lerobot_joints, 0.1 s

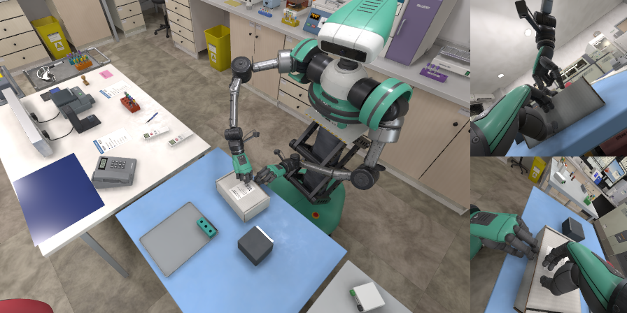R joints 92 36 -108 88 107 -40 -38, 508 -49 91, -1 -7 -100, 20 98 -7, 17, tips 15 31 124, 24 64 126, 7 63 126, -10 40 66, -22 39 60. L joints 25 20 -80 90 -78 -76 108, 456 -13 46, 85 0 -53, -53 -1 -85, 24, tips 15 -28 124, 24 -66 125, 7 -66 125, -10 -41 66, -21 -39 60. Torso joints 242. Base. Camera 949 535 1070, -36 -55 -75, -82 57 -2
{"right_j1.pos": 91.6, "right_j2.pos": 35.7, "right_j3.pos": -107.6, "right_j4.pos": 87.6, "right_j5.pos": 106.9, "right_j6.pos": -40.2, "right_j7.pos": -37.9, "right_grip.pos": 18, "right_thumb_x.pos": 14.8, "right_thumb_y.pos": 31.2, "right_thumb_z.pos": 124.3, "right_index_x.pos": 24.4, "right_index_y.pos": 63.7, "right_index_z.pos": 126.0, "right_middle_x.pos": 6.6, "right_middle_y.pos": 62.7, "right_middle_z.pos": 125.8, "right_ring_x.pos": -9.7, "right_ring_y.pos": 40.1, "right_ring_z.pos": 66.1, "right_little_x.pos": -21.6, "right_little_y.pos": 38.9, "right_little_z.pos": 59.8, "left_j1.pos": 24.9, "left_j2.pos": 19.9, "left_j3.pos": -79.8, "left_j4.pos": 89.6, "left_j5.pos": -77.6, "left_j6.pos": -76.2, "left_j7.pos": 108.0, "left_grip.pos": 25, "left_thumb_x.pos": 15.1, "left_thumb_y.pos": -27.6, "left_thumb_z.pos": 124.3, "left_index_x.pos": 24.1, "left_index_y.pos": -66.0, "left_index_z.pos": 125.3, "left_middle_x.pos": 6.6, "left_middle_y.pos": -66.4, "left_middle_z.pos": 125.1, "left_ring_x.pos": -9.7, "left_ring_y.pos": -40.7, "left_ring_z.pos": 66.5, "left_little_x.pos": -21.0, "left_little_y.pos": -39.3, "left_little_z.pos": 59.8, "t1.pos": 241.6, "forward.pos": 0.0, "left.pos": 0.0, "turn_left.pos": 0.0}

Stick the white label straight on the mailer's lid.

{"right_j1.pos": 94.0, "right_j2.pos": 39.0, "right_j3.pos": -108.0, "right_j4.pos": 91.2, "right_j5.pos": 107.1, "right_j6.pos": -38.9, "right_j7.pos": -35.9, "right_grip.pos": 50, "right_thumb_x.pos": 14.8, "right_thumb_y.pos": 17.0, "right_thumb_z.pos": 124.3, "right_index_x.pos": 24.5, "right_index_y.pos": 82.4, "right_index_z.pos": 125.0, "right_middle_x.pos": 6.7, "right_middle_y.pos": 81.3, "right_middle_z.pos": 125.3, "right_ring_x.pos": -9.8, "right_ring_y.pos": 40.3, "right_ring_z.pos": 65.8, "right_little_x.pos": -21.2, "right_little_y.pos": 39.0, "right_little_z.pos": 59.5, "left_j1.pos": 23.8, "left_j2.pos": 21.2, "left_j3.pos": -80.4, "left_j4.pos": 91.8, "left_j5.pos": -78.3, "left_j6.pos": -77.2, "left_j7.pos": 107.4, "left_grip.pos": 42, "left_thumb_x.pos": 15.2, "left_thumb_y.pos": -19.2, "left_thumb_z.pos": 124.3, "left_index_x.pos": 24.0, "left_index_y.pos": -74.6, "left_index_z.pos": 125.3, "left_middle_x.pos": 6.6, "left_middle_y.pos": -74.0, "left_middle_z.pos": 125.1, "left_ring_x.pos": -9.8, "left_ring_y.pos": -40.6, "left_ring_z.pos": 65.8, "left_little_x.pos": -20.8, "left_little_y.pos": -39.3, "left_little_z.pos": 60.0, "t1.pos": 243.3, "forward.pos": 0.1, "left.pos": 0.1, "turn_left.pos": 0.0}
